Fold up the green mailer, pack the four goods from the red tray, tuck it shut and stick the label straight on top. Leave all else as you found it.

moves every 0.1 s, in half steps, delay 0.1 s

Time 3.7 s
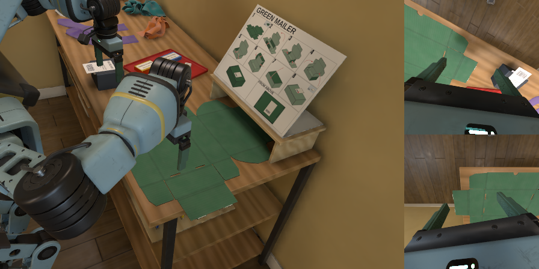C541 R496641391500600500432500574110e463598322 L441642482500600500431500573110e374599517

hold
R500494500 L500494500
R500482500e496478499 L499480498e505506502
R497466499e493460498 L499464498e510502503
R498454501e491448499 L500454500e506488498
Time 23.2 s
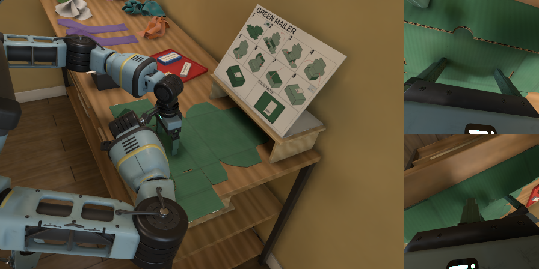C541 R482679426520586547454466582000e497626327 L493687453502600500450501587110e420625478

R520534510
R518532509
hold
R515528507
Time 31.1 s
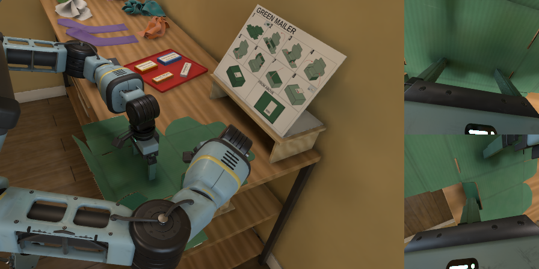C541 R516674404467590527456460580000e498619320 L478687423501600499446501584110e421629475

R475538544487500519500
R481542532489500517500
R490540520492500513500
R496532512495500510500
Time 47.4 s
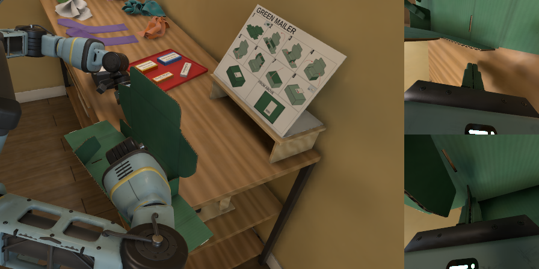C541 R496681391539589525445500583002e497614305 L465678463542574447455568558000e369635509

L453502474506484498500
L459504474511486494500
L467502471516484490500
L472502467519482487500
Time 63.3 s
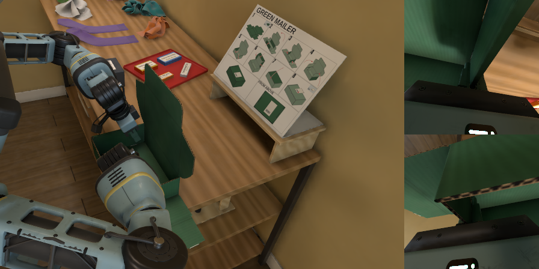C541 R492685389540588524449500586002e497617306 L469682448533592520447501585008e401632495

L501534502
L501542502501498502506
L499548503
L499550503
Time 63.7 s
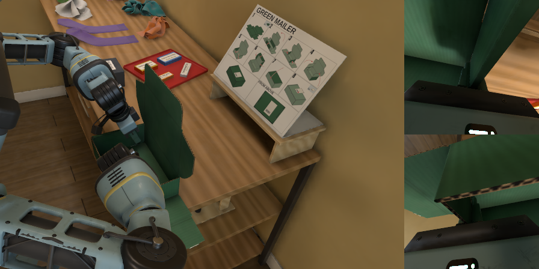C541 R492685389540588524449500586002e497617306 L469684448533592520448500585009e400633495

L499542503
hold
hold
R496496501502498499522 L499524503500496500490
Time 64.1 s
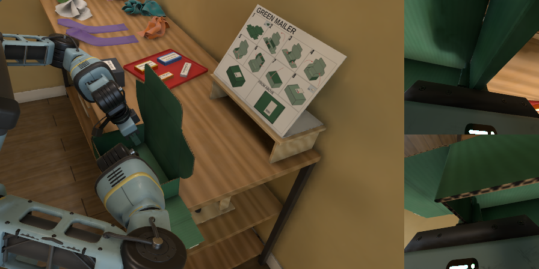C541 R492685389540588524449500586002e497617306 L469685448532593520447500585009e400634495

R490484497 L499516503
R481452487e500472487 L499514503
R469426479500500500497e501456483
R469416472503500503500e495454466
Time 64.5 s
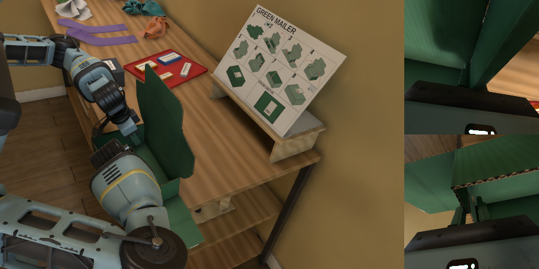C541 R489678387540588525448500585024e497615304 L469685448532593520447501585009e400634495

R482422466504500507492e488456445
R511446458511498515500
R541470454518498521494
R562490451523498524500
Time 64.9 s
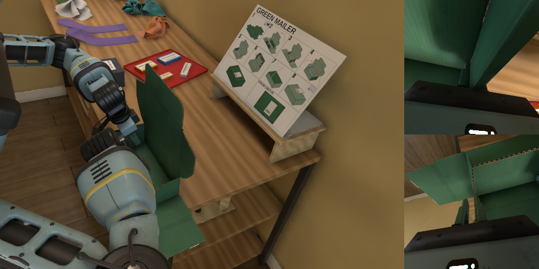C541 R487663379533589531448490585006e493606291 L469685448532593520447501585009e400634495

R567502454523498524495
R565516450522498522500
R564528446519498519500
R560538439515500514500
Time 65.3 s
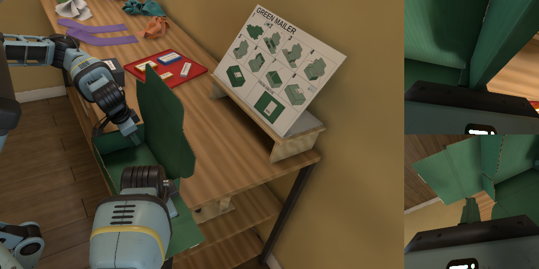C541 R502665368517587547450467580000e479609268 L469685448532593520447501585009e400634495

R553544440514500510500
R551552438513500508500
R548556441513500506500
R537564454510500505500
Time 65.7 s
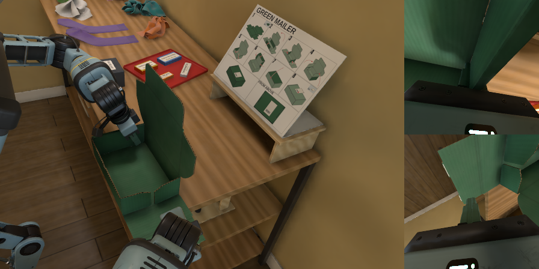C541 R513675354510582556454454576000e470611259 L469685448532593520447500585009e400634495

R526572470506500504500
R513574487503500503500
R504566499
R501542502e512504511
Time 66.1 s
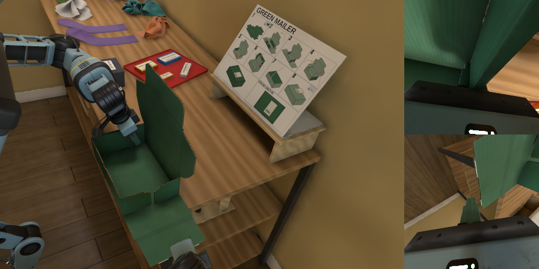C541 R518690348508580560455450574000e470614259 L469685448532593520447500585009e400634495

hold
R503500501
hold
R499500504
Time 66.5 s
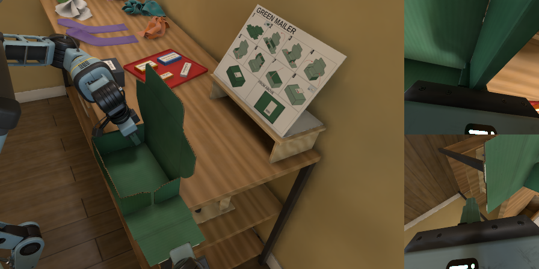C541 R518694348508580559455450574000e472614261 L469685448532593520447500585009e400634495

R487498523500502500500
R478492541
R481474536500502500500
R488452521
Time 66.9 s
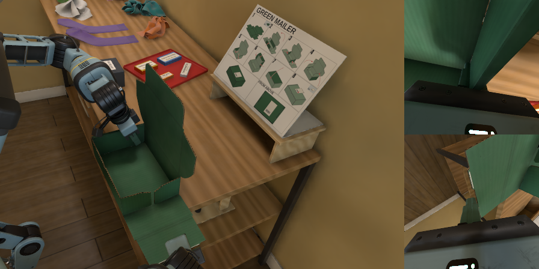C541 R515691354509580559456450575000e473614262 L469685448532593520447500585009e400634495

R487440517
R486436522
R490432533
R492428545500500500520
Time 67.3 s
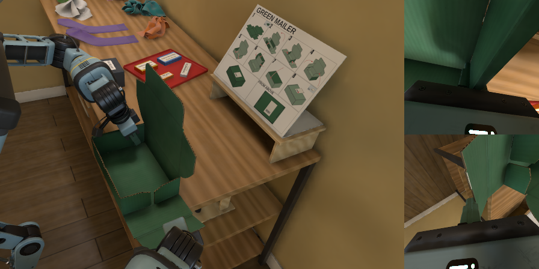C541 R513679357510580559456450575000e471612260 L469685448532593520447500585009e400634495

R493436553
R491450554501498502537e528486526
R494468551
R492484551500500500525 L502512499500502500500
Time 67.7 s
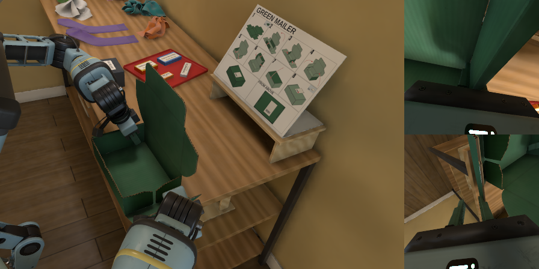C541 R511665367509580559456450574038e475610264 L469685449532593521445500584009e400634495

R493496560497500499500
R487498566497500499514
R483506569497500499500
R483512567495500498500
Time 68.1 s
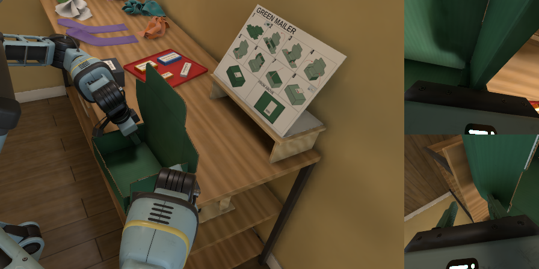C541 R508664381510581558455451575068e483609273 L469685449532593521445500584009e400634495

R480520560e534496556
R478522552497502499500e528498550
R476518546 Le498498501
R477512544500500500495
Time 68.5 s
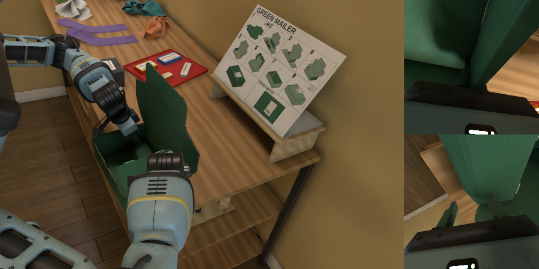C541 R504668393511582556455454577067e490609285 L469685449532593521445500584009e400635495

R482514534
R487518523497500497494
R493520511490500495500
R501524502485500493496
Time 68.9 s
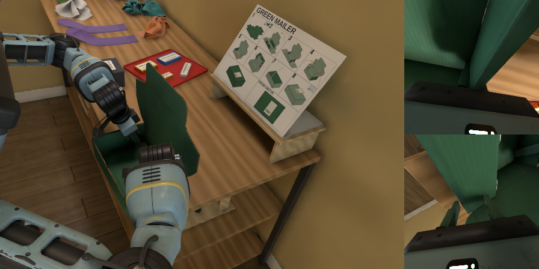C541 R500670399513583555454456577056e493610293 L469685449532593521445500584009e401634495

R502530499479500488500
R500536500474500486494
R504538499469500483500
R502546499467500484490
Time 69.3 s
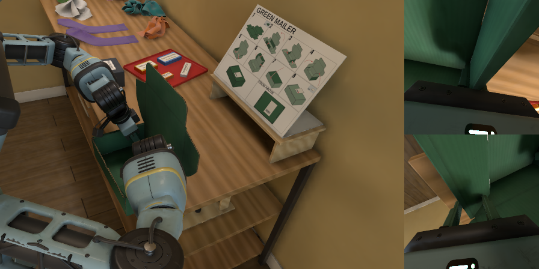C541 R500675399521589540451474583046e496609300 L469685449532593521445500584009e400634495

R505546496469500483500
R503544497474498486491
R506534494483500493500
R502520495494500500490
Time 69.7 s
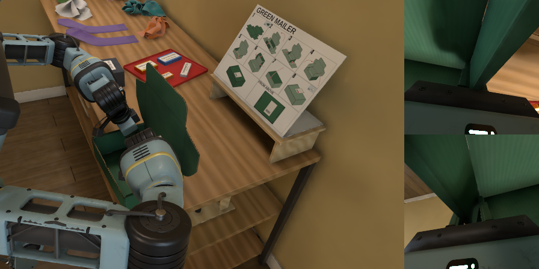C541 R501683398533592521449499586030e498610313 L469685449532593521445500584009e400634495

R507512489500500500490
R508510487498500501490
R509508484496502499490e500494494
R508506487494502500490
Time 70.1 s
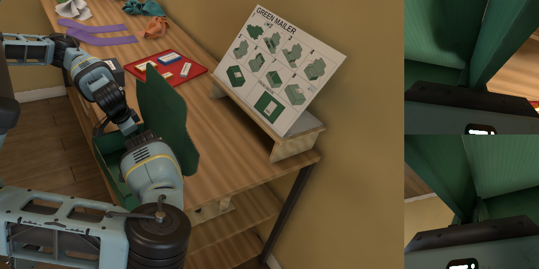C541 R502683397532592522449497586021e498610312 L469685449532593521445500584009e400634495

R507506489493502498490
R506506492493502498491
R504508494494502500493
R503508497496502501495
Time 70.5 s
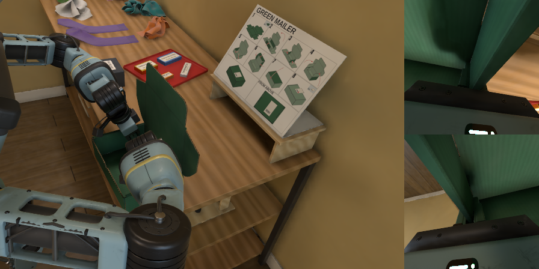C541 R502682395533592521449499586009e498609311 L469685449532593521446500584009e401634495

R503508497498502501495
hold
hold
R504516499499504503506 L497506497500502500519
R504526499 L494494496
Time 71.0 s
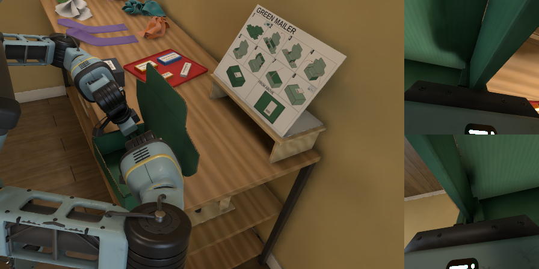C541 R502682395533592521448500585009e498609311 L469685449532593521446500584009e401634495

R503536497 L483462489
R503544497 L477430487
R503548497 L473416484e507460508
R503548497499502503506 L474422486e510458505
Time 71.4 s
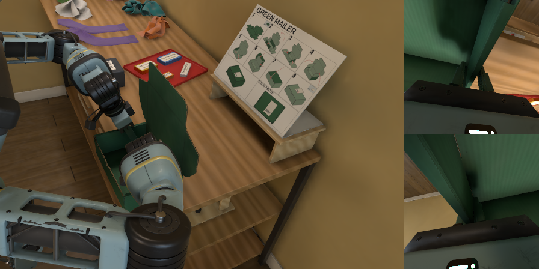C541 R502685396533592520449500586009e498611312 L464675446532593520446500584028e401631496

R502542495 L487452492
hold
hold
L503502501
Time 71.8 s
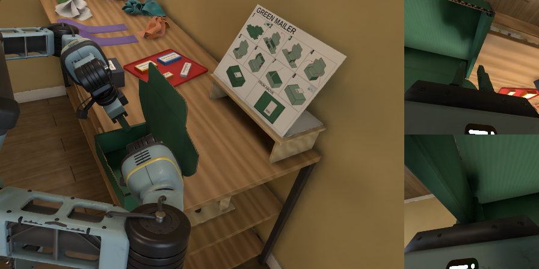C541 R502686395532593519449500586009e498611312 L461666444532593520447500584028e402625496

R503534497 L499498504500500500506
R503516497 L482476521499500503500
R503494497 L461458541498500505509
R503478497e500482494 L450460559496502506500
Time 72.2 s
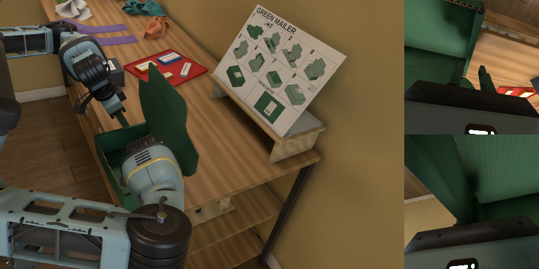C541 R502686395532593519449500586009e498611312 L458662447531593519446500584041e400624498

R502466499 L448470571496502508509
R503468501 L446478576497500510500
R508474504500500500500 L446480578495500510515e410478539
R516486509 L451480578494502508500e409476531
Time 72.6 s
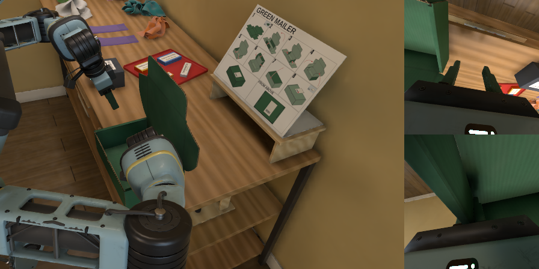C541 R503680395533592519450500586011e498608312 L446656462526595516447500585059e384620508

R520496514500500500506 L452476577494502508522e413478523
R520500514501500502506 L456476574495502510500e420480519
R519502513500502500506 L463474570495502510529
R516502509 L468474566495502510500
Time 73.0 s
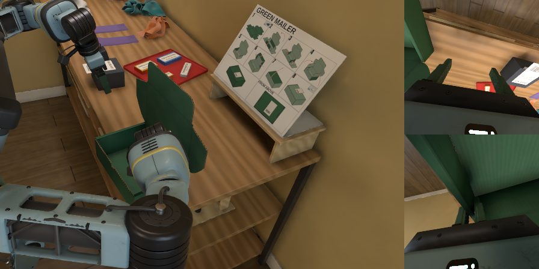C541 R507679398532593519450500586011e498607313 L436650479520597512449500586095e364615514

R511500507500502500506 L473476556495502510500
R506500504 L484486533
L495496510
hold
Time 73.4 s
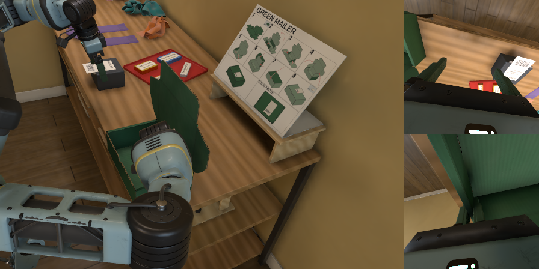C541 R509678400533592519451500587009e499607315 L431646489516598509450500587110e355612515

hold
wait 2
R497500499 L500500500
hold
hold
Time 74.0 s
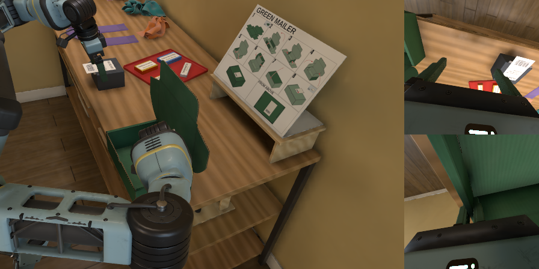C541 R509679399533592519451500587009e499607315 L431646489516598509450500587110e355612515

hold
B503502500
B511508500
B522517500
B532524500
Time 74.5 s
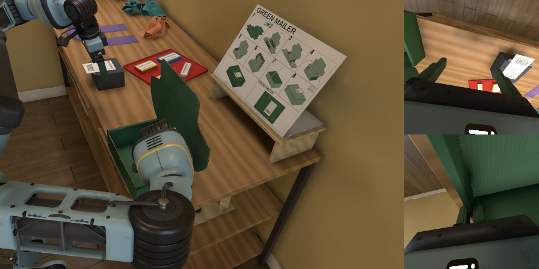C541 R510678402533592519451500587009e500607317 L433645491516598509450500587110e356612517

B538528499
B540529499
B537527499
B530522500
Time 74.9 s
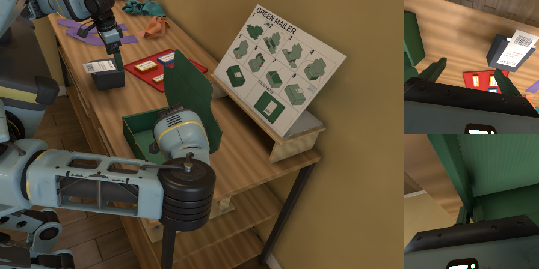C541 R519679422533592519451500587009e507607334 L442646511516598509450500587110e364612535

B520515500
L498498494500502500500 B508507500
L498496494
B499499500
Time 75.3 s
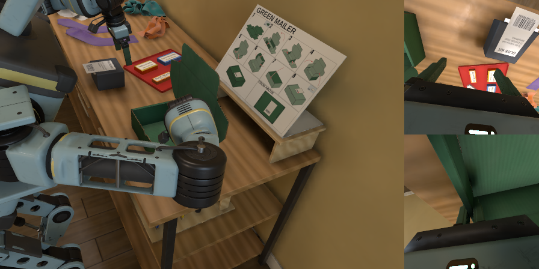C541 R523679431533593519451500587009e512607345 L445646520515598508451500587110e369612546

B501500500
B503502500
B504503500
B505503500
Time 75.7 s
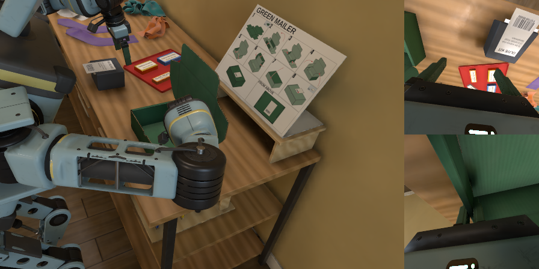C541 R523679431533592519451500587009e512607345 L446646520516598509451500587110e369612546

B505504500
B505504500
B506504499
B507505499
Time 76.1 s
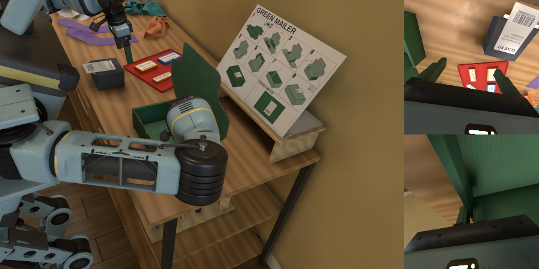C541 R524679433533592519451500587009e513607348 L447646523516598509451500587110e370612548

B507505500
B507505500
B507506500
B508506500
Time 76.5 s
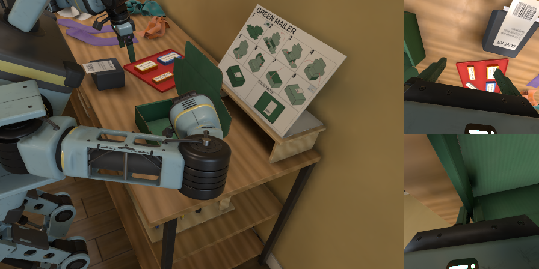C541 R525679436533592519451500587009e515607351 L448646526516598509451500587110e372612552

B508506500
B508506500
B509506500
B509506500
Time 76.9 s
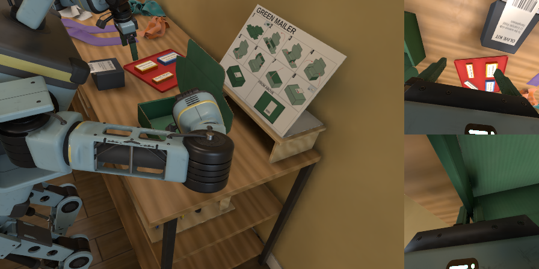C541 R527679440533592519451500587009e516607355 L450646530516598509451500587110e374612556

B508506500
B508507500
B508506500
B508506500
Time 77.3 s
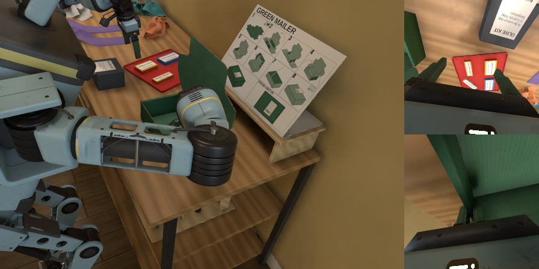C541 R529679445533592519451500587009e518607359 L452646534516598509451500587110e376612560

B508506499
B508506499
B507505500
B507505500
